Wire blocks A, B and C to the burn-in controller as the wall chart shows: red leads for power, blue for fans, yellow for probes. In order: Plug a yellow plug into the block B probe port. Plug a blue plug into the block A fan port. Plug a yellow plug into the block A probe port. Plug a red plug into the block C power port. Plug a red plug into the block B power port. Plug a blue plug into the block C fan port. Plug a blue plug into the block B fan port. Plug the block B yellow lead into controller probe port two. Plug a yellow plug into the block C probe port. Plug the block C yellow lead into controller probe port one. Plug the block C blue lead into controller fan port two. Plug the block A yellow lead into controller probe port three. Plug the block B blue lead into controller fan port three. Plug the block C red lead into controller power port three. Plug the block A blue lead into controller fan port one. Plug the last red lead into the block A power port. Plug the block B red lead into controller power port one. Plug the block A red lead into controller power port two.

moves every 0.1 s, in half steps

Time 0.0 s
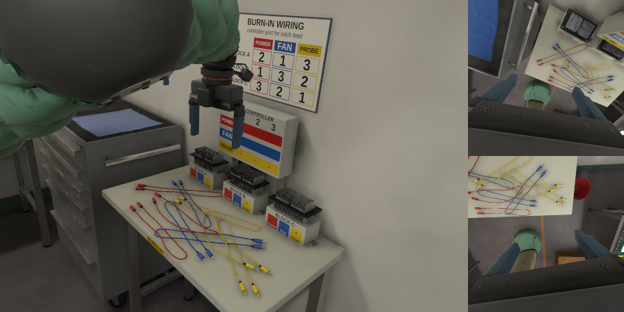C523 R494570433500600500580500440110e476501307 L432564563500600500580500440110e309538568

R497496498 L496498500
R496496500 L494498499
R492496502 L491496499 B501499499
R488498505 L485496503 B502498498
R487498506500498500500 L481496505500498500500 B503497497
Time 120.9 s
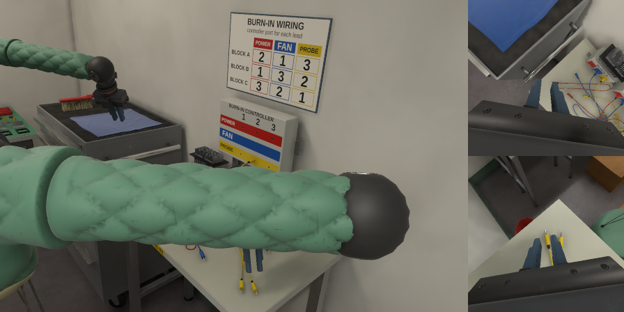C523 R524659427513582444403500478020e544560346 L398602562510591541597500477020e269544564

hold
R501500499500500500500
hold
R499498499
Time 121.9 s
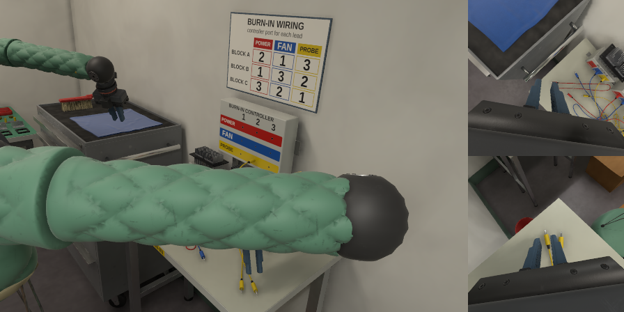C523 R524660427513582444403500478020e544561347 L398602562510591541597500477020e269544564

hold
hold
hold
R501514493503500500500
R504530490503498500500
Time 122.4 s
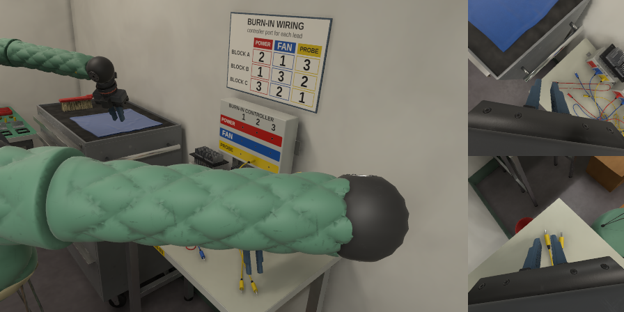C523 R524661427513582444403500478020e544562346 L398602562510591541597500477020e269544564

R504538487
R503536491501498501500
R500528494
R500518497
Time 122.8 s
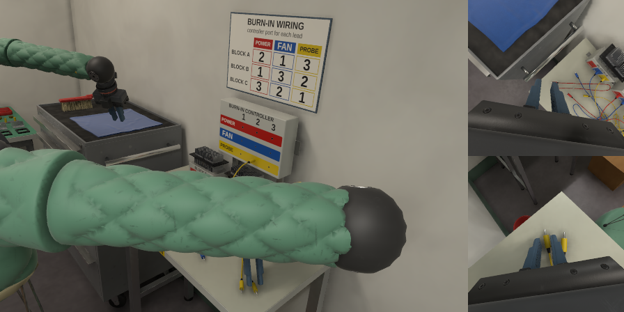C523 R525669425513582445403499476020e544566346 L398602562510591541597500477020e269544564

R500508497
R500502497
hold
R499498499501500499480
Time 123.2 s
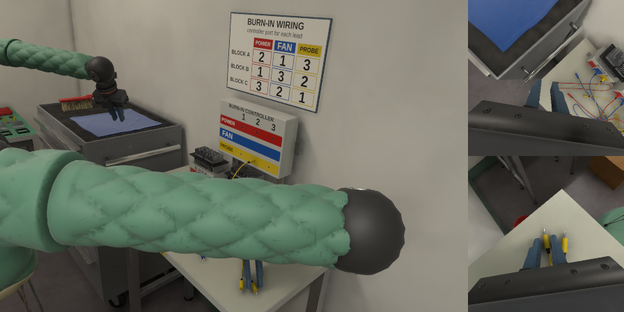C523 R525670425513582445403500476020e544566346 L398602562510591541597500477020e269544564

hold
R500498497500500500500
hold
hold
hold
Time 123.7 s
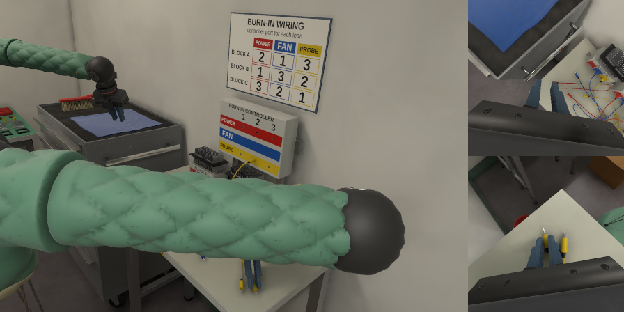C523 R525670425513582445403500476010e544566346 L398602562510591541597500477020e269544564

R501476501500496500500
R504458504500490500500
R512458514500472500500e500472520
R520470525500456500500
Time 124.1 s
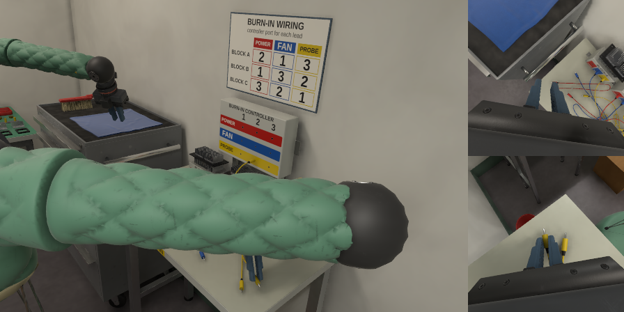C523 R526664427519582447406500466010e544562346 L398602562510591541597500477020e269544564

R523476534500448500500
R525482535500446500500
R525488535500446500500
R525490535501446499500
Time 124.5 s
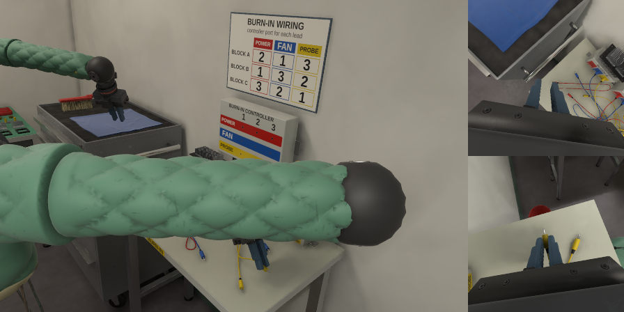C523 R532660435538582458426499433010e544558350 L398602562510591541597500477020e269544564

R523488536503446500500e499478516
R520492536501446501500
R523494539500444500500
R523494539500446500500
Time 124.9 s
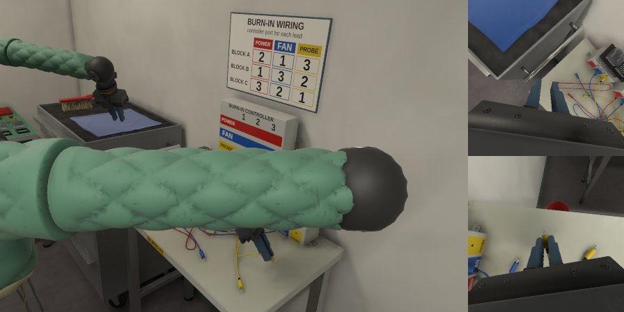C523 R537659443551582476459499409011e544553351 L398602562510591541597500477020e269544564

R523494539501446501500
R520496539501446501500
R519496538503446500500e500514480
R519496541501446499500e501526473
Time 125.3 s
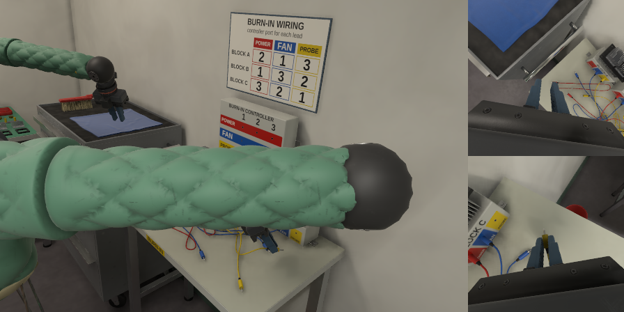C523 R541658452556583498498499400011e544552348 L398602562510591541597500477020e269544564

R520500542501446499500e501514479
R520502542501446501500e500500486
R520502542501446501500e498494493
R520506542501446501500e500512486
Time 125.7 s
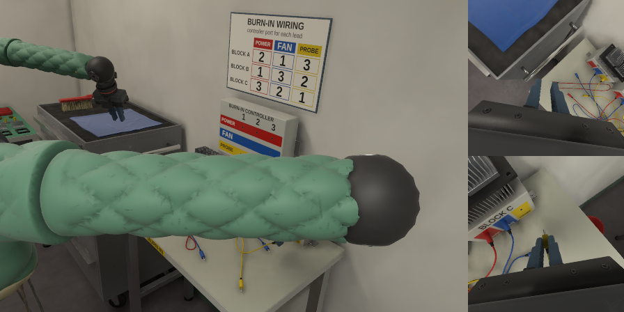C523 R545659461553583518533499406010e544553343 L398602562510591541597500477020e269544564

R520506539501450501500e500530486
R522510535501456501500e501526490
R516514527503470500500e502512510
R516510521501482499500e502506521
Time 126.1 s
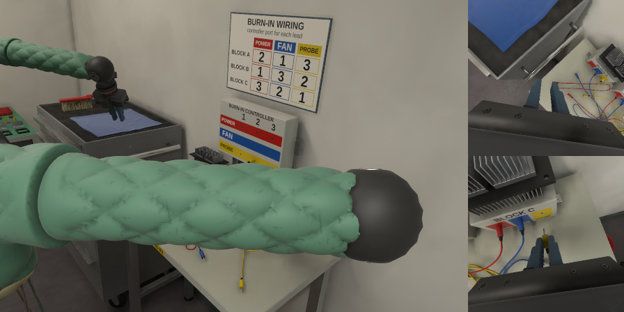C523 R550662470543583536565500424011e544556340 L398602562510591541597500477020e269544564

R507508510500492500500
R503502503
hold
hold
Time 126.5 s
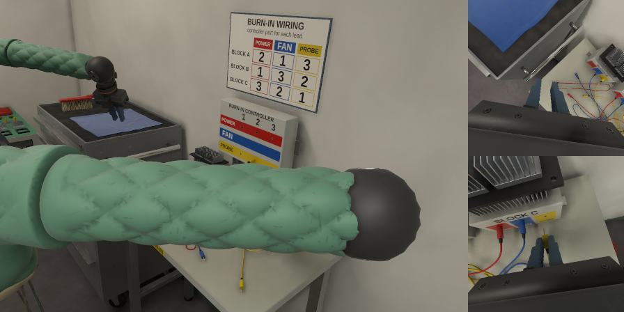C523 R551663472542583538567500426011e544557341 L398602562510591541597500477020e269545564

hold
hold
R511498497
R521496498500498500500
R521496501
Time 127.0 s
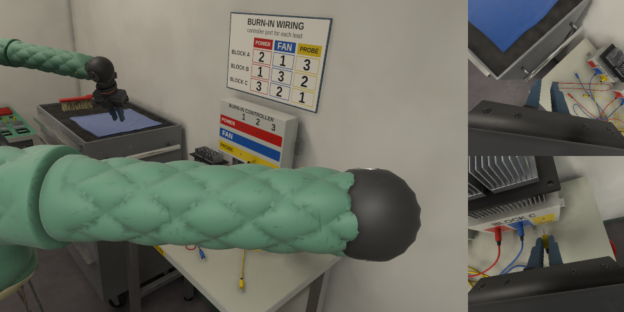C523 R554663472541583538568500426011e544556341 L398602562510591541597500477020e269545564

R517496505
R513498510
R510498510
R509496508
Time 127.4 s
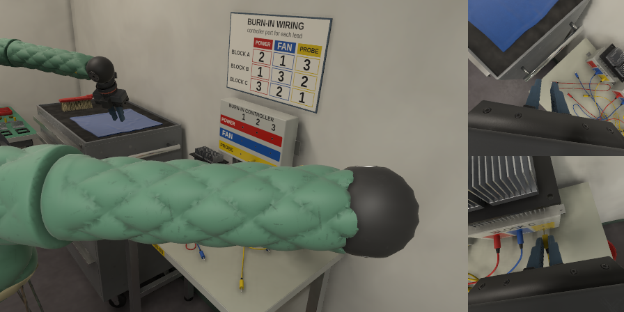C523 R557663474541583538568500427011e544556342 L398602562510591541597500477020e269545564

R510496507
R513498507
R513498510
R514498511
